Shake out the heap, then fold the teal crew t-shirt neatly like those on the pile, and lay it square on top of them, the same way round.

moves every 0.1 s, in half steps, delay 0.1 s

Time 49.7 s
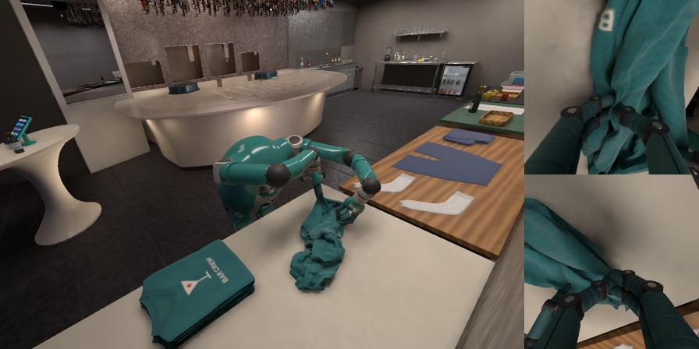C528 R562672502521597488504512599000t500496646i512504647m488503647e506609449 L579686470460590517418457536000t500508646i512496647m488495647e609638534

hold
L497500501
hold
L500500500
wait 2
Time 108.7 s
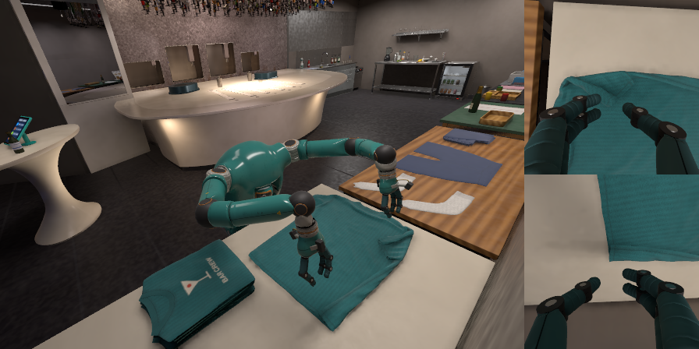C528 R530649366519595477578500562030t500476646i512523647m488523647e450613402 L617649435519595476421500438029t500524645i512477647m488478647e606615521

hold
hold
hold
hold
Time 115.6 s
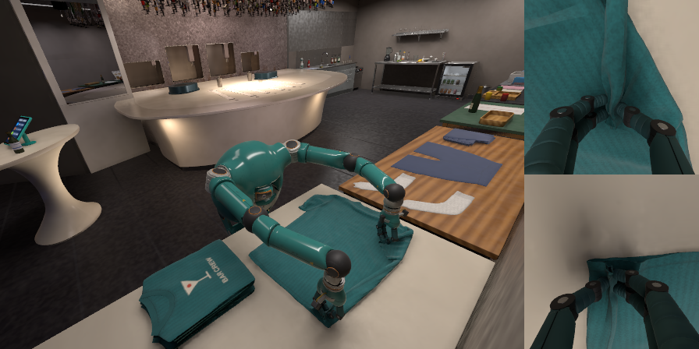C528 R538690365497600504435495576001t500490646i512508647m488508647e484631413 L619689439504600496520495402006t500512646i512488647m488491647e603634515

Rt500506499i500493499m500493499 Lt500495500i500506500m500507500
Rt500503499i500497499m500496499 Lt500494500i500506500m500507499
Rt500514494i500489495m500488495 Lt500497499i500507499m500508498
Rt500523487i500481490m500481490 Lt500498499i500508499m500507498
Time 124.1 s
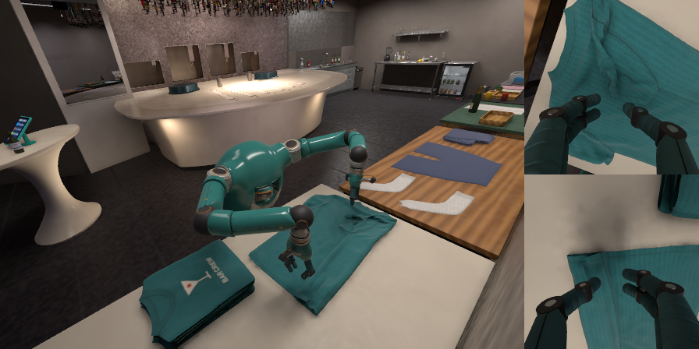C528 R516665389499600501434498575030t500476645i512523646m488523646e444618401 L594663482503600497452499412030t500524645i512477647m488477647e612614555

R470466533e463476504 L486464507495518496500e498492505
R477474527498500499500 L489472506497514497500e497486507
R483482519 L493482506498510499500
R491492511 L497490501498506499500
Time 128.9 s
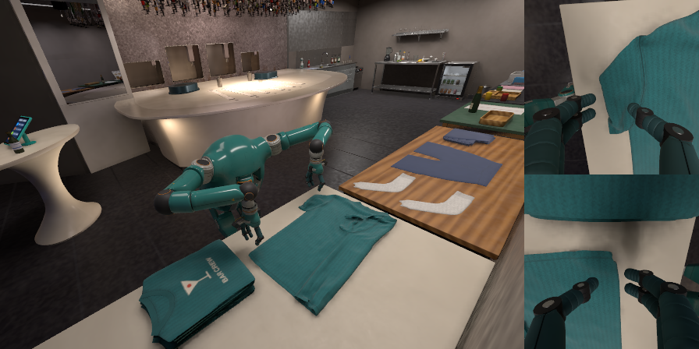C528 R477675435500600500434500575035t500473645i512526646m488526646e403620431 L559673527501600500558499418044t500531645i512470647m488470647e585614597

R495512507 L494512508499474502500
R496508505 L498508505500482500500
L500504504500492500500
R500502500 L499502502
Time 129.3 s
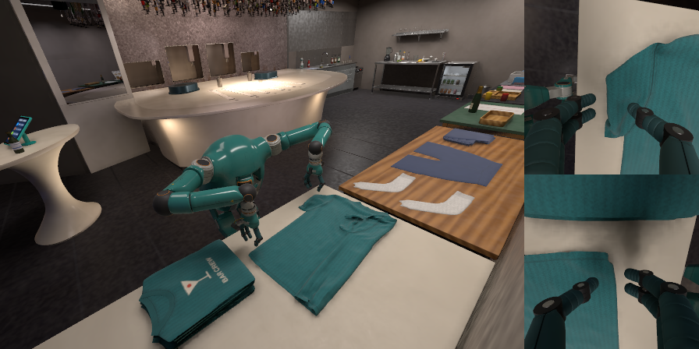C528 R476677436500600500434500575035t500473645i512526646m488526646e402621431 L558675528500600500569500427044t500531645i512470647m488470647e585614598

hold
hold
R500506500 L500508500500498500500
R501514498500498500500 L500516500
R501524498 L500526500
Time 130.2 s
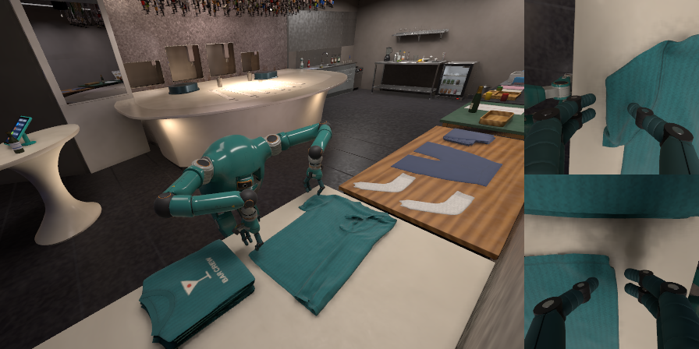C528 R477684435500600500433500574035t500473645i512526646m488526646e402623430 L558683528500600500570500429044t500531645i512470647m488470647e586617597

R501530498500498500500 L500532500500498500500
R501524498 L500526500500498500500
R501516498 L500518500
R500508500 L500510500
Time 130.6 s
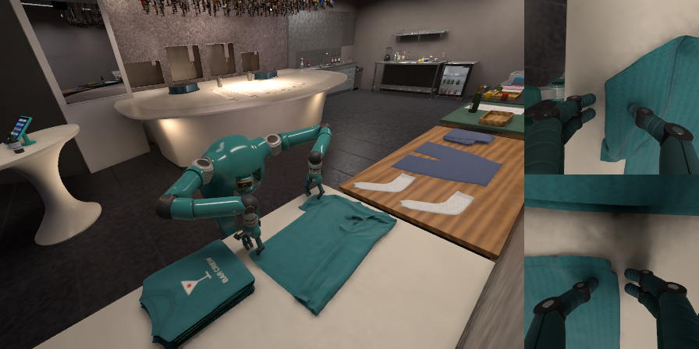C528 R477690435500600500432500573035t500473645i512526646m488526646e403626430 L558689528500600500571500430044t500531645i512470647m488470647e586620596

hold
hold
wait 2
Rt500504500i500496500m500496500 Lt500495500i500505500m500505500
hold
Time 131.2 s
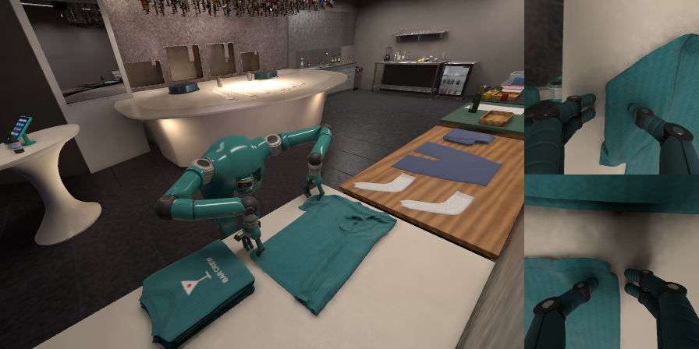C528 R477690435500600500432500573034t500474645i512525646m488525646e403626430 L558690528500600500571500430043t500530645i512471647m488471647e586620597

Rt500504500i500496500m500496500 Lt500495500i500505500m500505500
Rt500504500i500496500m500496500 Lt500495500i500505500m500505500
Rt500504500i500496500m500496500 Lt500495500i500505500m500505500
Rt500504500i500496500m500496500 Lt500495500i500505500m500505500
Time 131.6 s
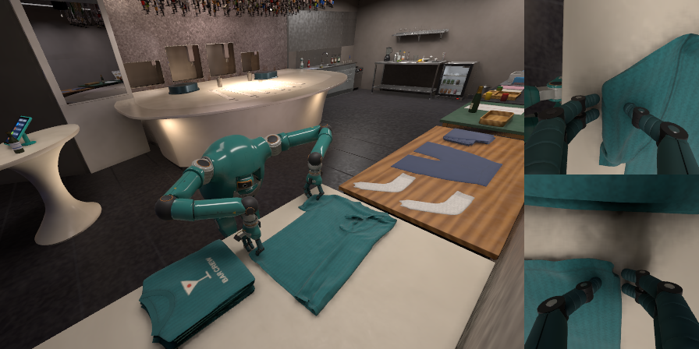C528 R477690435500600500432500573024t500479645i512520646m488520646e403626430 L558690528500600500571500430030t500524645i512477647m488477647e586620597

Rt500504500i500496500m500496500 Lt500495500i500505500m500505500
Rt500504500i500496500m500496500 Lt500495500i500505500m500505500
Rt500504500i500496500m500496500 Lt500495500i500505500m500505500
Rt500504500i500496500m500496500 Lt500495500i500505500m500505500
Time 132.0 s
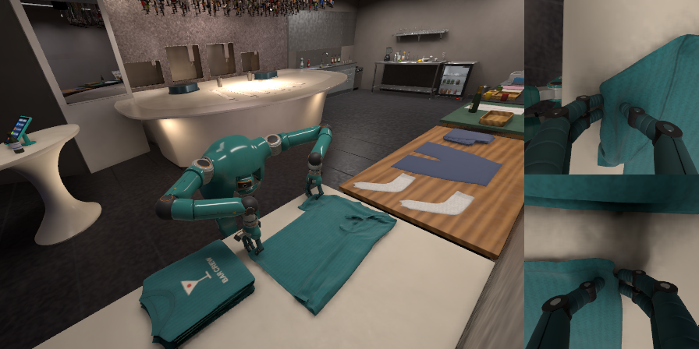C528 R477690435500600500432500573016t500483645i512516646m488516646e403626430 L558690528500600500571500430019t500518645i512483647m488483647e586620597

Rt500504500i500496500m500496500 Lt500495500i500505500m500505500
Rt500504500i500496500m500496500 Lt500495500i500505500m500505500
Rt500504500i500496500m500495500 Lt500495500i500505500m500505500
Rt500505500i500496500 Lt500495500i500505500m500505500
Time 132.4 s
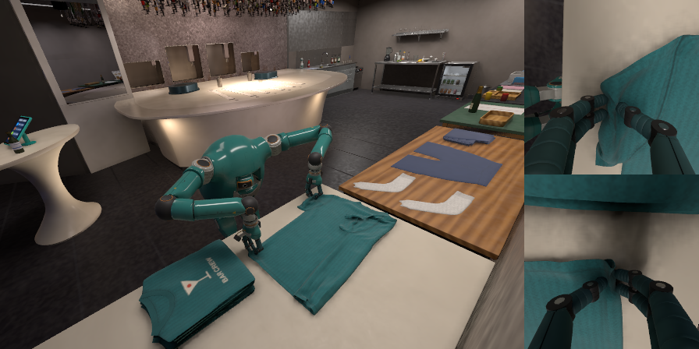C528 R477690435500600500432500573007t500487645i512511646m488511646e403626430 L558690528500600500571500430008t500513646i512488647m488488647e586620597

Rt500505500i500495500m500495500 Lt500495500i500506500m500506500
Rt500505500i500495500m500495500 Lt500494500i500506500m500506500
Rt500505500i500495500m500495500 Lt500494500i500506500m500506500
Rt500505500i500495500m500494500 Lt500498499i500507499m500507499
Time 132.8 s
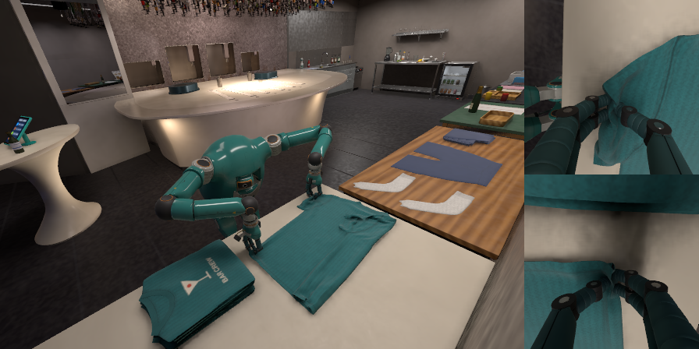C528 R477690435500600500432500573000t500491646i512507647m488508647e403626430 L558690528500600500571500430001t500510647i512492648m488492648e586620597

Rt500501499i500494499m500493499 Lt500496498i500503498m500503498
Rt500506498i500496498m500495498 Lt500486494i500511495m500511495
Rt500517492i500488494m500487494 Lt500476488i500517491m500517491
Rt500526486i500481490m500481490 Lt500469482i500523487m500523487
Rt500529482i500478488m500477487
hold
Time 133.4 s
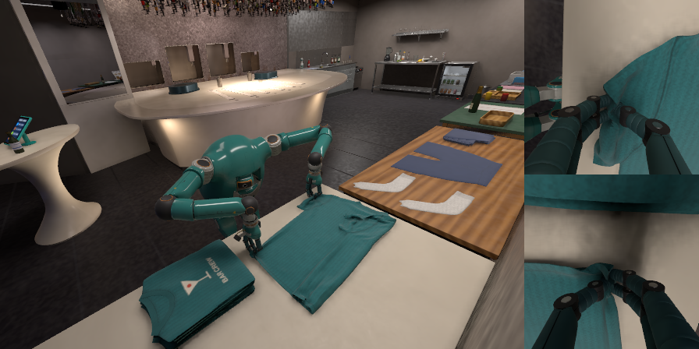C528 R477690435500600500432500573000t500492646i512505647m488505647e403626430 L558690528500600500571500430000t500508646i512494647m488494647e586620597

Ri500478488 Li500523488
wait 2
R503494499 L503490497
R504486495 L507476494
R506478492 L509462489e497480497
R506474492 L510452487
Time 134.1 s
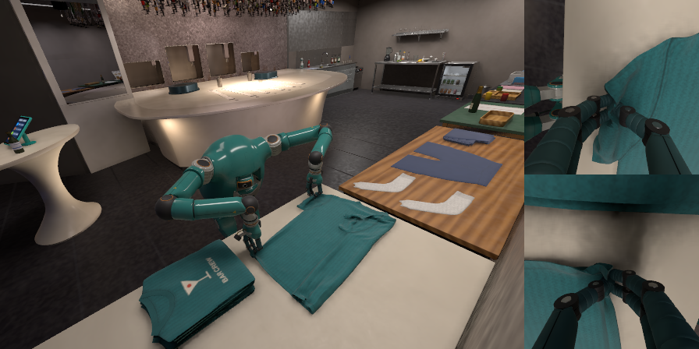C528 R478688434500600500432500573000t500493646i512505647m488505647e403625430 L559686527500600500571500430000t500508646i512494647m488494647e586618596

R508472492 L512448488
R508472492 L512452488
R505476493 L511462490
R504484495 L505474493
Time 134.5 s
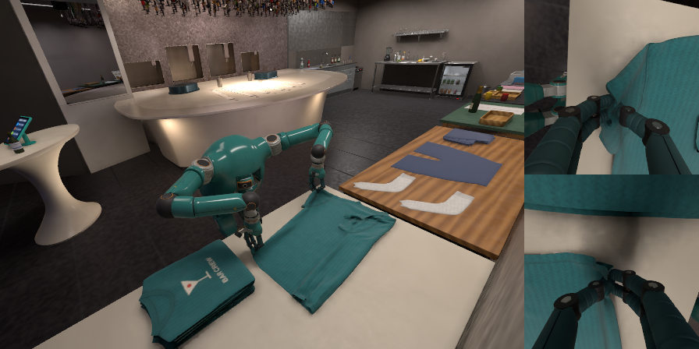C528 R479682433500600500432500573000t500493646i512505647m488505647e404623430 L562676524500600500571500430000t500508646i512494647m488494647e585615595

L502486496
R500498500 L501496498
hold
hold
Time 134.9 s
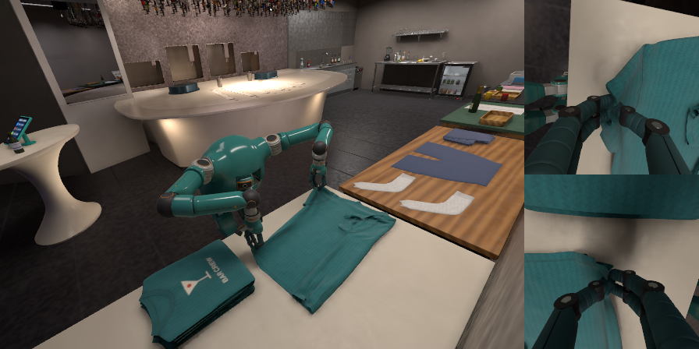C528 R480681432500600500432500573000t500493646i512505647m488505647e405623430 L562673524500600500571500430000t500508646i512494647m488494647e585614595

hold
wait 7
R504496495 L507492494
R508490491 L515484487
R513484486 L520478478
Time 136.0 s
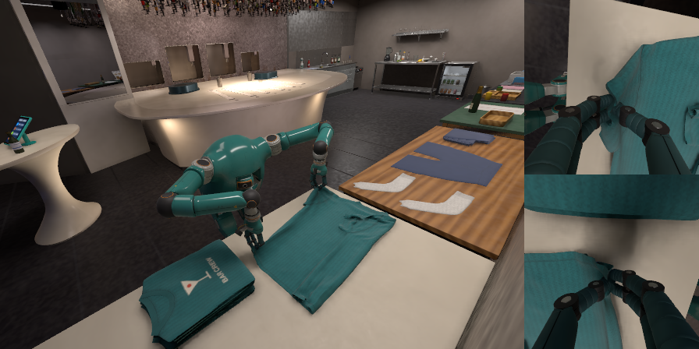C528 R480680431500600500432500573000t500493646i512505647m488505647e406623430 L564672522500600500571500430000t500508646i512494647m488494647e586614594

R514484482 L525474472
R515484480 L529474469
R516484479 L530476467
R518488479 L531482465
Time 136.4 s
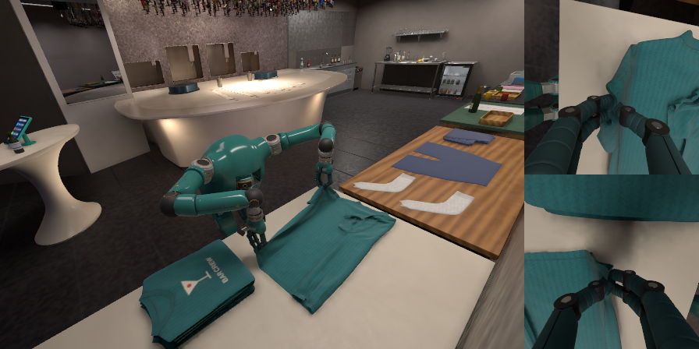C528 R484676427500600500432500573000t500493646i512505647m488505647e409622430 L570666516500600500571500430000t500508646i512494647m488494647e586614589

R518494479 L533488464
R517498477501500503500 L533494464502500501500
R519500478505498504500 L534498463504500502500
R518500479505500504500 L534502463504500502500
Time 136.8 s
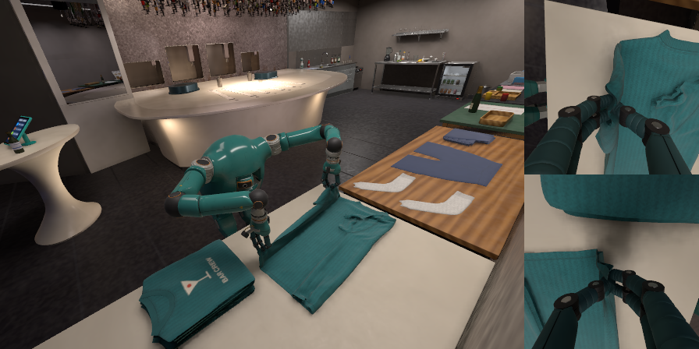C528 R488675422498600502431498572000t500493646i512505647m488504647e414623429 L577665508499600501571502430000t500508646i512494647m488494647e587615581

R518500479505500504500e530496500 L535502465503502503500e499502462
R518500479505500504500 L535500465503502503500e496498459
R518502479505500504500 L534500463504500502500
R517504481507500505500 L534502463504500502500
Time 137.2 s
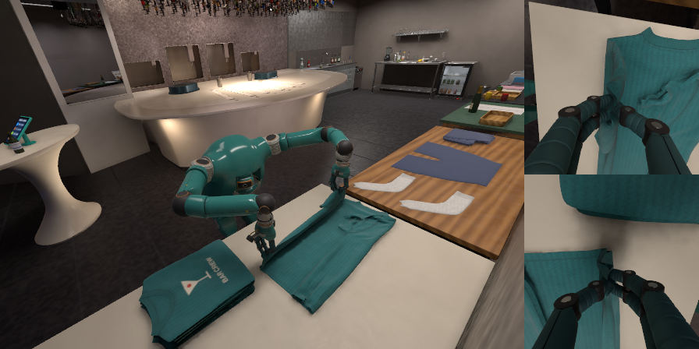C528 R491675418495600506431492572000t500493646i512505647m488504647e421623430 L585665500496600504570506429000t500508646i512494647m488494647e586616571

R517504481507500505500 L533504464504502502500
R517508481505502504500 L532512466505502504500
R516514483505502504500 L530522467505502504500
R513518486505500504500 L528530471504502502500
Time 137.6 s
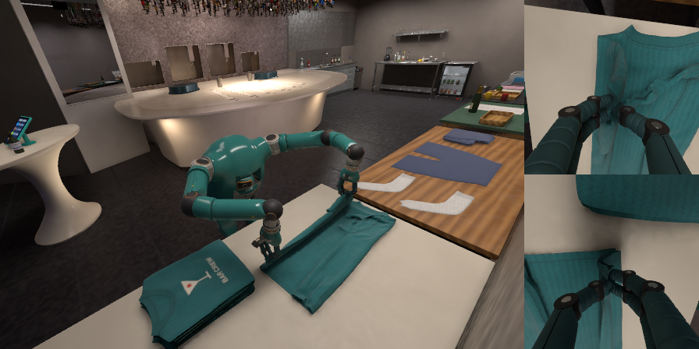C528 R495677414491599511433486572000t500493646i512505647m488504647e429625430 L592667492493599508569511428000t500508646i512494647m488494647e584618561

R512520488505500504500 L524536476504500502500
R509520489505502504500 L520540478503500503500
R508520491505502504500 L520540480503500503500
R508516492503500503500 L515532485504500502500
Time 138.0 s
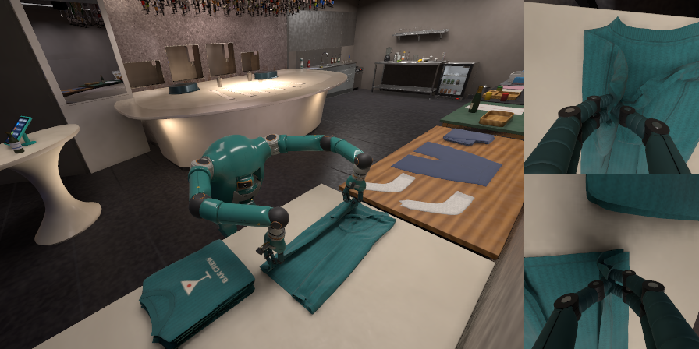C528 R497681412488598515434481572000t500493646i512505647m488504647e435627431 L596676487491599511568514428000t500508646i512494647m488494647e582623553

R504512495501500503500 L508522491
R501506498 L504512495
R500502500
hold
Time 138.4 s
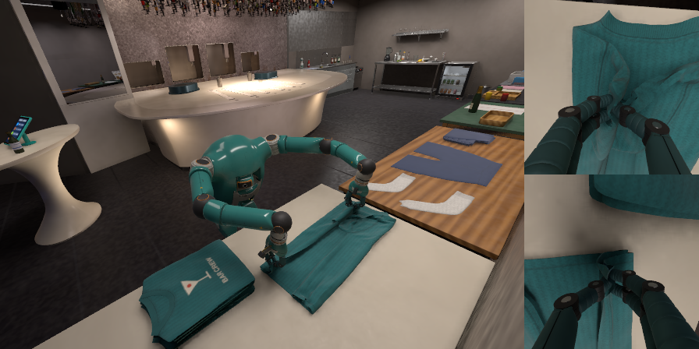C528 R498683411487598516434480572000t500493646i512505647m488504647e437628432 L598679486491599512568515429000t500508646i512494647m488494647e581624550

hold
hold
R504502495502500501500 L503504497
R508506491 L505508493502502501500
R512510488502500501500 L507514490
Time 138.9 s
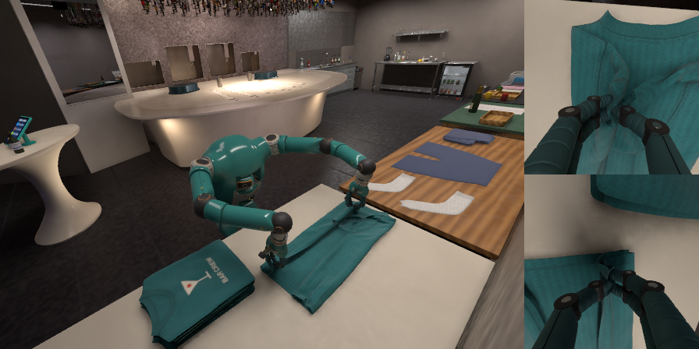C528 R498684410487598516434479572000t500493646i512505647m488504647e439629432 L598680485490599512568516428000t500508646i512494647m488494647e580625549

R513512486502500501500 L508518491501500503500
R510516487 L508522492
R508518491 L508522492
R505514493 L505518493
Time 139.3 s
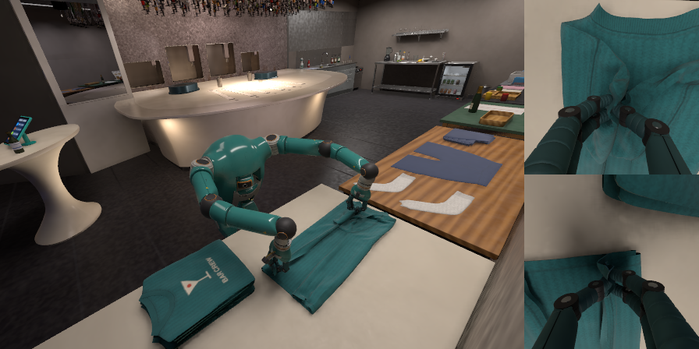C528 R501687408486597518434478572000t500493646i512505647m488504647e443630434 L600684483489599513568517428000t500508646i512494647m488494647e578627545

R503510497t500527483i500479488m500479488 L502514496t500472483i500522488m500522488
R501506498t500518489i500488492m500488492 Lt500482489i500513492m500513492
Rt500498497i500505498m500506498 Lt500501497i500496498m500495498
Rt500484500i500518500m500518500 Lt500515500i500483500m500483500
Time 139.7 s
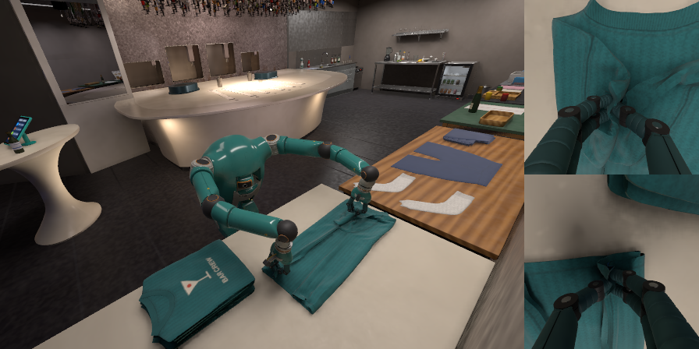C528 R501688407486598517434478572000t500493645i512506646m488506646e444631434 L600686483489599513568517428000t500508645i512493646m488493646e578628544

Rt500481501i500519501m500519501 L501500498502500501500t500518500i500481500m500481500
Rt500483501i500516501m500516501 Lt500516501i500484501m500484501
Rt500493500i500507500m500507500 Lt500507500i500493500m500493500
Rt500499500i500502500m500502500 Li500499500m500499500
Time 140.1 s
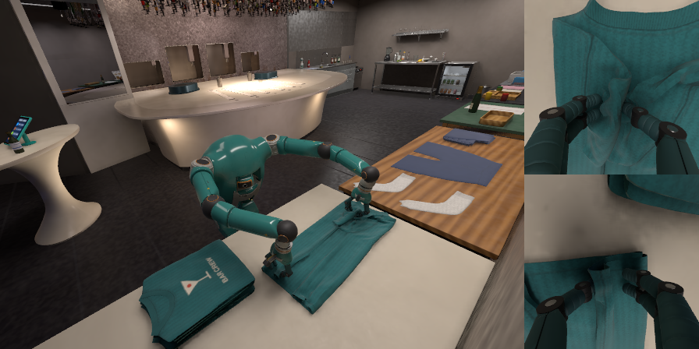C528 R501688407486598517434478572033t500474645i512524646m488524647e444631434 L600686482489598514568518428034t500526645i512475647m488475646e577628543

Lt500499500
hold
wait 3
R501488498 L503486499498500499500
R504474495498500499500 L503470497497500497500
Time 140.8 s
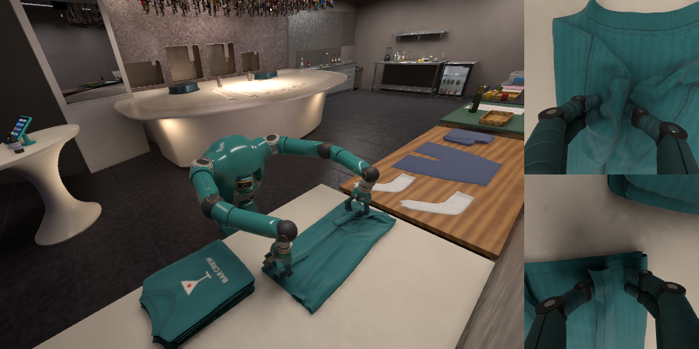C528 R501688407486598517434478572033t500475645i512525646m488525647e444631434 L600685482489599513568517428032t500525645i512476647m488476646e578628544

R507460494495500496500 L504454495497500497500
R504452495493500495500 L502448495497502497500
R501446498493506495500e485466495 L500444496493510495500
R502446501492510494500e483464495 L498448499492518494500
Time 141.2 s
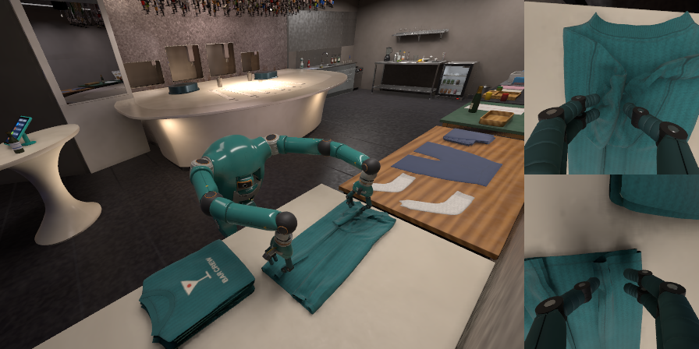C528 R502677406490599513435483574033t500475645i512525646m488525647e442625434 L601674481493599510566512426032t500525645i512476647m488476646e578622545

R502448505491514496500 L497450501490524493500
R505450509492514494500 L498454499488526493500
R505450509492514494500 L498456499488526493500
R506448511492516494500 L496458498490526493500
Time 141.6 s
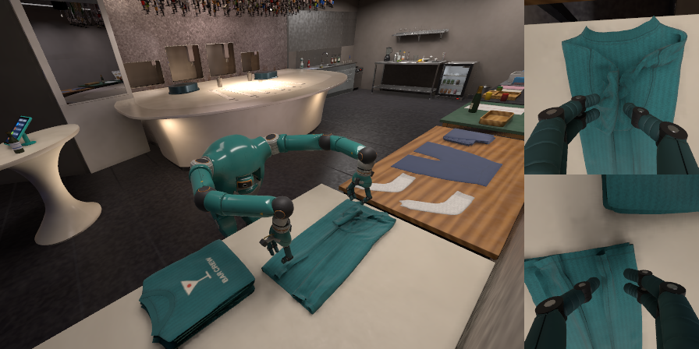C528 R503666407495600507442491581033t500475645i512525646m488525647e438619433 L601663481500600502551502414032t500525645i512476647m488476646e580617551

R506450516492516494500 L496460498490526493500
R507454518491514496500 L496464498490526493500
R504464515493510497500 L498474499492520494500
R504474511495508498500 L498482499493514495500
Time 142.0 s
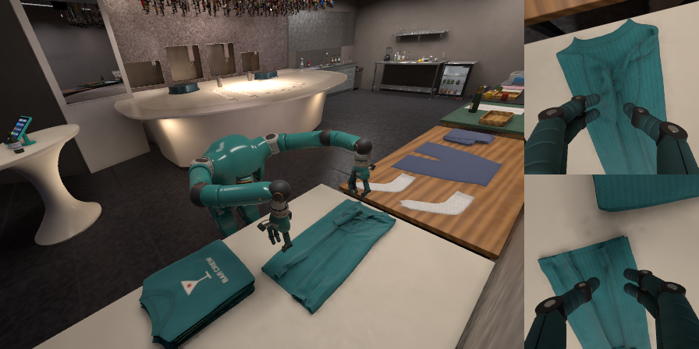C528 R504656411499600501451499587033t500475645i512525646m488525647e436615433 L600656481505600495535493406032t500525645i512476647m488476646e581614555

R502486505
hold
hold
hold
R508502521500506500500t500495500i500504500m500504500 L497502503500506500500t500505500i500496500m500496500
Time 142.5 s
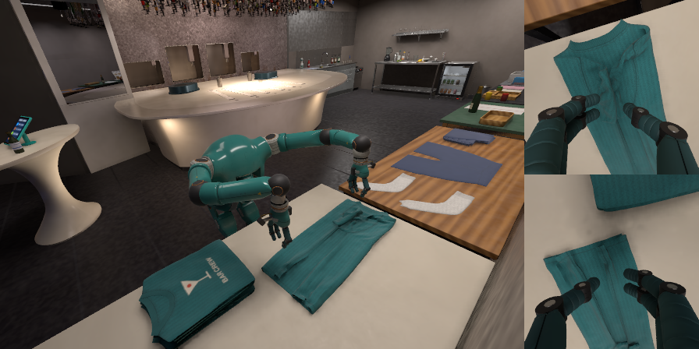C528 R505655411500600500452500588033t500475645i512525646m488525647e436614433 L600655481506600493532492406032t500525645i512476647m488476646e581613556

R520504544500512500500t500494500i500505500m500505500e504494502 L498502505502512501500t500506500i500494500m500494500
R529504568500518500500i500505500m500505500 L499504508502516501500
R534504581500522500500 L496506509502520501500
R536508588500526500500 L495508511502522501500
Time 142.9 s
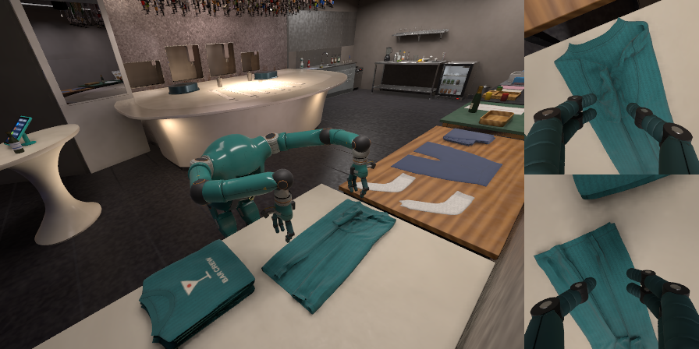C528 R510656425500600500464500593043t500469645i512529646m488530647e438613434 L599656482505600494520493402043t500530645i512470647m488470646e582613557

R536506588500526500500 L495504511502520501500
R535506590500526500500e532496512 L495506511502520501500
R536506588501524498500e536492513 L496506509502522501500
R537504589503524499500e543496517 L496506509502522501500
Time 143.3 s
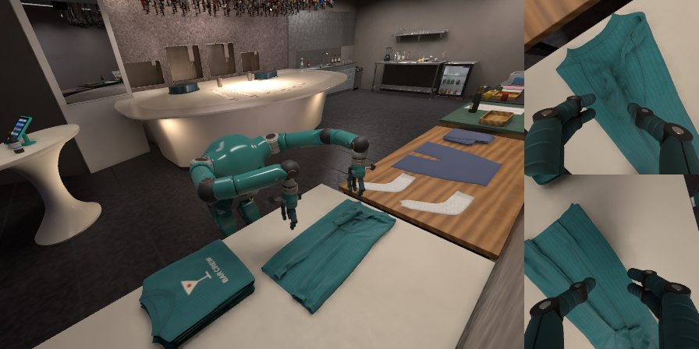C528 R518657444500600499483501598044t500469645i512530646m488530647e445613437 L598657484503600494504494400044t500531645i512470647m488470646e583614560

R536506588502526501500e548498521 L495504511502520501500
R536506588500526500500e550496526 L495506511502520501500
R537504589500526500500e548492530 L495506511502522501500
R536506586500526500500 L495506511502522501500
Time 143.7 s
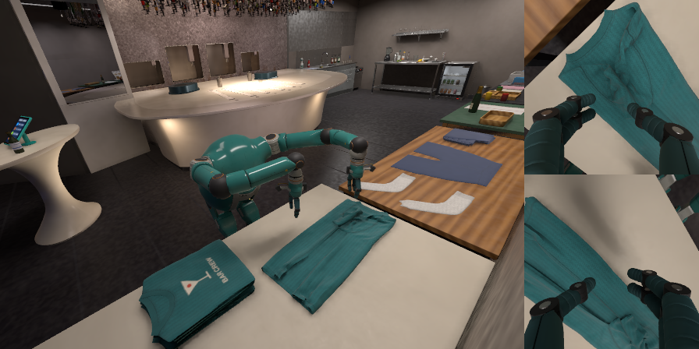C528 R526658463500600500502500600044t500469645i512530646m488530647e456612442 L597658487502600495489496401044t500531645i512470647m488470646e584615562

R536504588500526500500 L496504509502522501500
R536504588501524498500 L496504509502522501500
R537506589501524498500 L495506511502520501500
R538506587500526500500e551494549 L495506511502520501500
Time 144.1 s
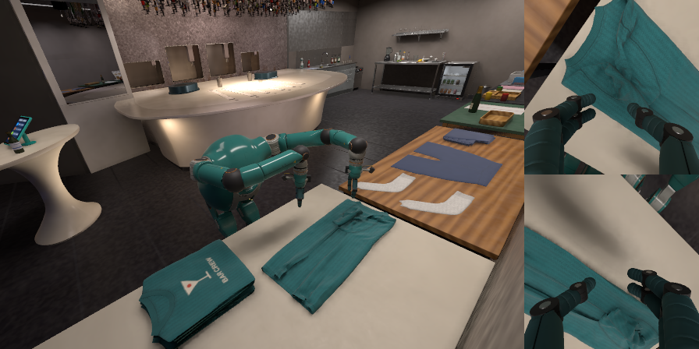C528 R535659483500600500521500598044t500469645i512530646m488530647e468611451 L596659489501600496473497404044t500531645i512470647m488470646e584616564

R536506588500526500500e551492553 L495506511502522501500
R536506588500524500500e548494556 L495506511502522501500
R537506589500524500500e547494562 L496506509502522501500
R537506589500526500500 L496506509502520501500
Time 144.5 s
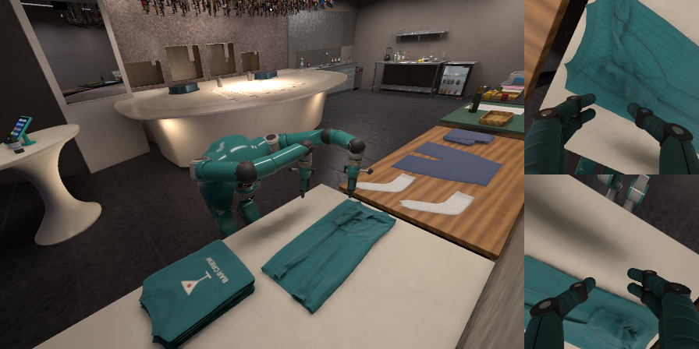C528 R543661502500600500539501592044t500469645i512530646m488530647e479609464 L595661491501600498457498410044t500531645i512470647m488470646e585617565

R536504588501526498500 L495504511502520501500
R536504588501524498500 L495504511502522501500
R535506583501524498500 L494506508503520499500
R529506568500520500500 L495506507502516501500
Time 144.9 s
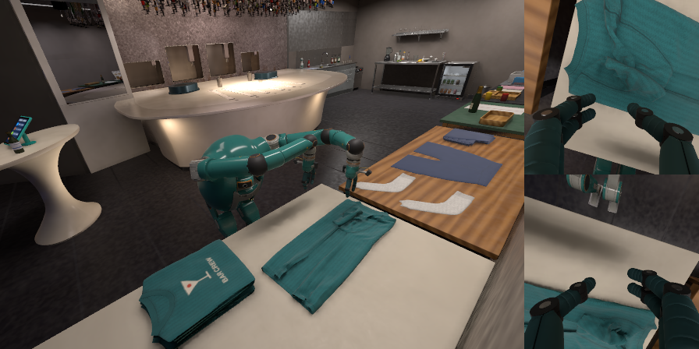C528 R551662521500600500556500583044t500469645i512530646m488530647e488610480 L594662493500600499443500418044t500531645i512470647m488470646e585617567

R519504546500512500500 L498504505502512501500
R509500524501506498500
hold
hold
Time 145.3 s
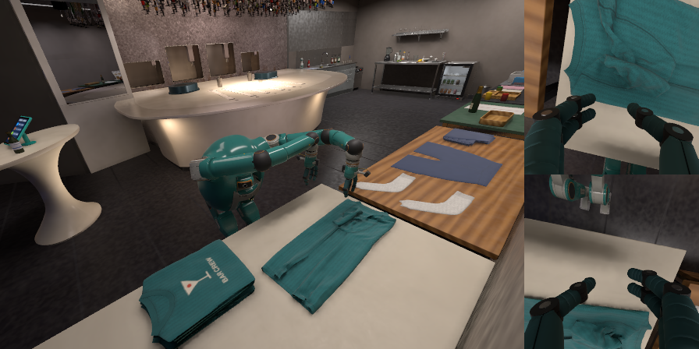C528 R553662527500600500561500579044t500469645i512530646m488530647e491610487 L593662494500600500439500421044t500531645i512470647m488470646e585617567

hold
hold
B503504498
B507512495
B511519491
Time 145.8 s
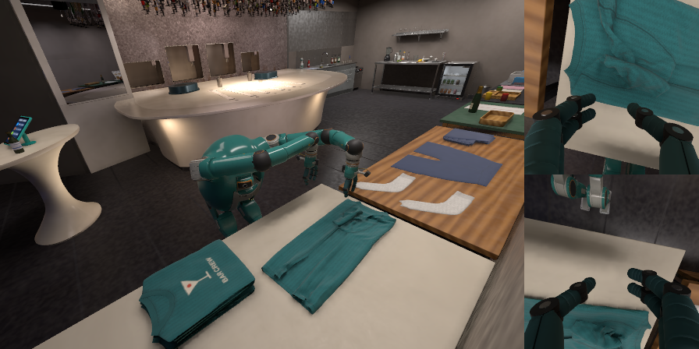C528 R554662527500600500561500579044t500469645i512530646m488530647e493610486 L594662494500600500439500421044t500531645i512470647m488470646e588617567

R506504501 B515526488
B517530486
B518531485
B518530485
